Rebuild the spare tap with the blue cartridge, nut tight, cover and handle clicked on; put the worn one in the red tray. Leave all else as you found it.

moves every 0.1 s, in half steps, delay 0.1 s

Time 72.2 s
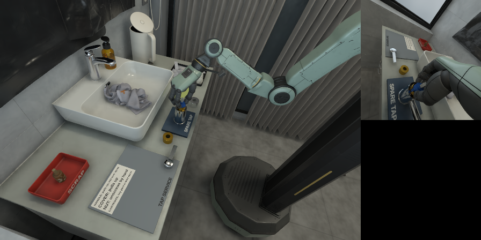C548 R517637402499600500414499449024t519533649i531575650m507575650r486552567e619609399

Rt500500499i500501499m500501499
Rt500499500i500501500m500501500
Rt500496500i500505500m500506500r500500501
R500498500t500491500i499511500m500512501r500498506
R500478500t501490500i500513500m501517501r500497508
R499458498t501489500i500512500m501514500r500497508
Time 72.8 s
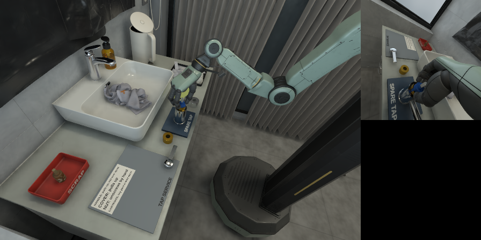C548 R517637402499600500414499449038t519527648i531584650m507584650r486550571e618609399

R499452496500502500500t500490500i500510500m501510500r500499506
R496456489500504500500t500491500i500508500m500506500r500500504
R488470475500508500500t500495500r500500503
R480490458500512500500i500503500
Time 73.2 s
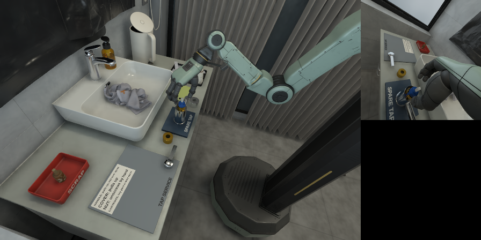C548 R516627400498600500413498451063t519515648i531596650m508597650r486548578e615608399

R472506438500516500500
R468518427499520498500
R469534428500520500500
R471550434500520500500
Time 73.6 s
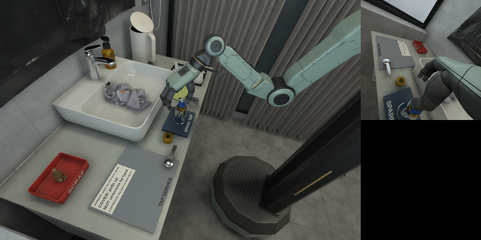C548 R510629386500600500407500463065t519513648i531598650m508598650r487548579e614608393

R476566447500520500500
R483578460501522502500
R489584472499522503500
R494582483498518501500
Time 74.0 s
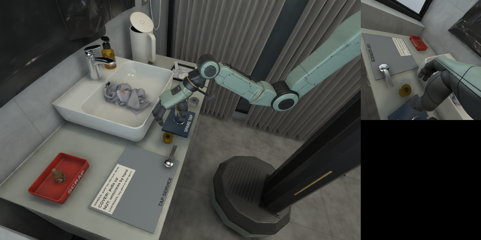C548 R505645375500600500402500479065t519514648i531598650m508598650r486548579e617609388

R497566493500514500500
R500546500501510502500
R500524500501506502500
hold
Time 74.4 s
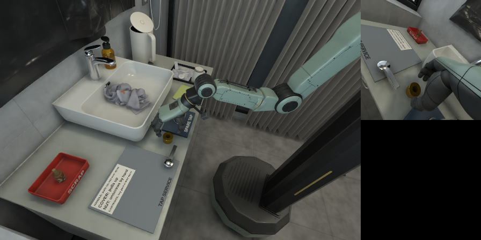C548 R504657373500600500401500488065t519513648i531598650m508598650r487548579e618610387

hold
hold
R500520500t500503500i500498500m500498500
R502540499t500506500i500495500m500495500
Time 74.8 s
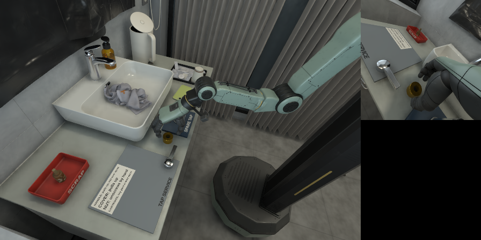C548 R504659373500600500401500489065t519514648i531598650m508598650r487548579e619610387

R502542499
R500532500t500505500i500495500m500495500
R500518500t500504500i500495500m500495500
Ri500495500m500495500
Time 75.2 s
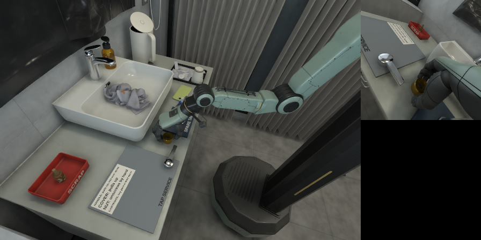C548 R504666373500600500401500489052t520520648i531591650m508591650r487548579e619610387

Rt500503500i500495500m500495500
Rt500503500i500495500m500495500
Rt500504500i500495500m500495500
Rt500504500i500495500m500495500
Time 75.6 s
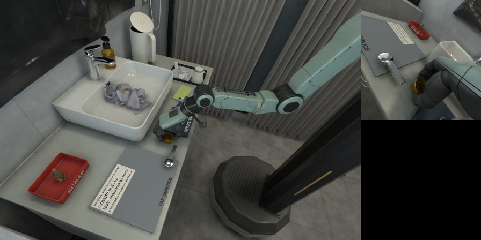C548 R504666373500600500401500489043t520524648i531585650m508585650r487548579e619610387

Rt500499500i500499500m500499500
Rt500509499i499496499m500496499r500500499
Rt501519496i499492498m500492497r500500497
Rt502526494i499488497m500489496r500500496
hold
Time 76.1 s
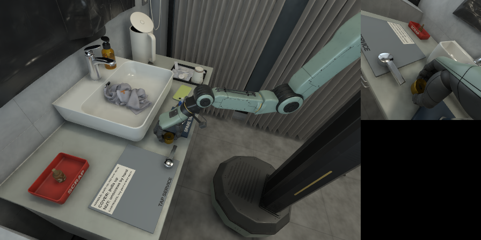C548 R504666373500600500401500489039t520526648i531584650m508584650r487548577e619610387

Rt502525494i498486497m500487496r500500497
R500496500r500500497
R500478500500494500500m499487496r500500497
R500456500500488500500r500501497
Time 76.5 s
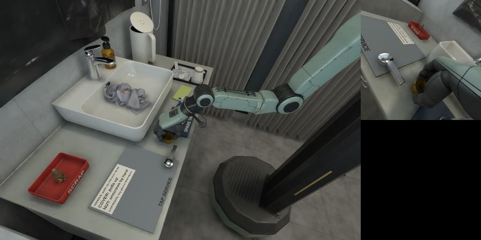C548 R504665373500600500401500487038t520526648i531583650m508583650r487548573e619610387

R499438503498478501500t502526494r500501497
R501430504498468501500
R503428507500464500500r500501497
R504428511499464498500
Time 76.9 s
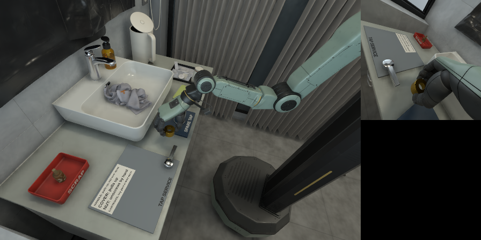C548 R504650374499600500406499466038t520526648i530583650m507583650r486549570e616609389

R506428515499464498500
R507430519499464498500r500502499
R512434525499464498500
R514436531500464500500
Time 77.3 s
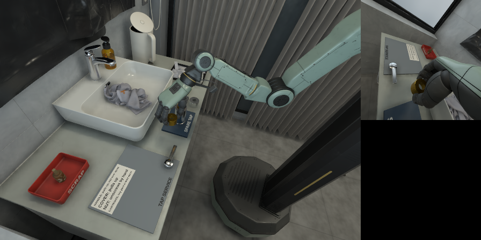C548 R506634378499600500419499441038t520526649i530583650m507583650r486552568e609606393

R517442539500464500500
R520450546501464497500
R522458554501464497500
R524466557499466498500
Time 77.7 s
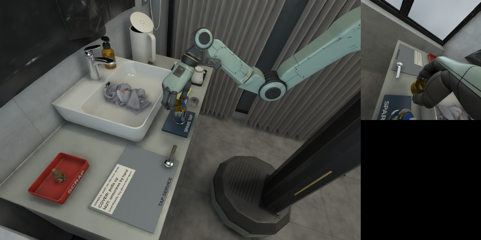C548 R511623388499600500438499421038t520526649i530583650m507583650r486552567e602602399

R527478560499466498500
R526488558499466498500
R521500550501472497500
R516512537501478497500
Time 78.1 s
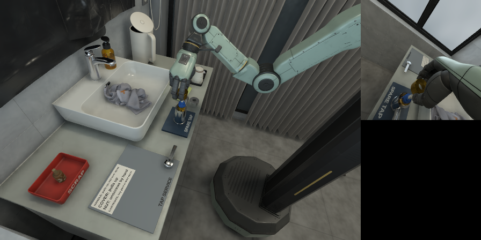C548 R516620400499600500459499409038t520526649i530583650m507583650r486552567e599599406

R509520518499482498500
R502520506499484498500
R500512500
R500504500
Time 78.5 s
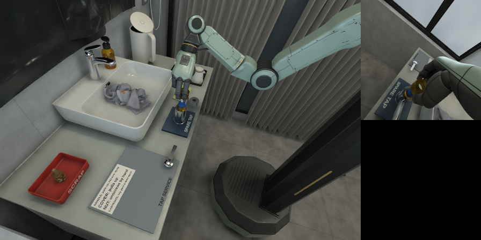C548 R517624402500600499470499405038t520526649i530583650m507583650r486552567e598598408

hold
hold
R499512496502496499500
R495528493504494499500
R496536495502492499500
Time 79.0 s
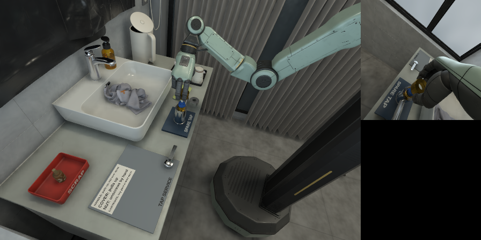C548 R517626402500600500471500404038t520526649i530583650m507583650r486552567e597598407

R499538498500488500500
R502534499500490500500
R500526500500492500500
R500514500
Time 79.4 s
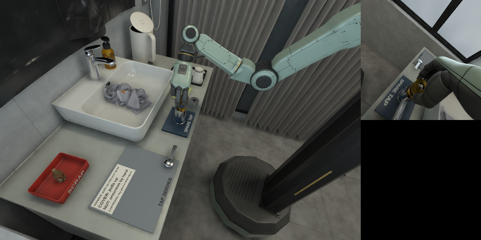C548 R517634402501600501478501402038t520526649i530583650m507583650r486552568e597598407

R500504500
hold
hold
R501500502t501526494m500488496
R501504502497500499500
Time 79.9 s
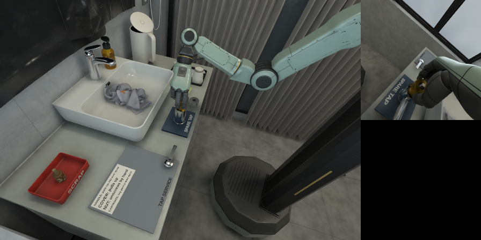C548 R517635402501600501480501402038t520526649i530583650m507583650r486552568e597598407

R500508500
R500512500500500500500
R502512499
R502510499
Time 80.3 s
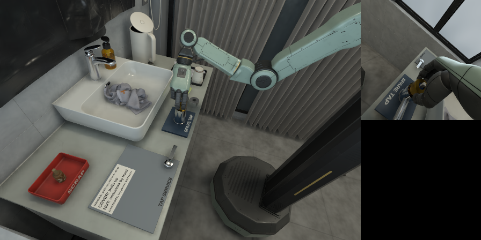C548 R517638402501600500480500402038t519526649i530583650m508583650r486552568e597598407

hold
R500502500
hold
hold
R500502500500532500500
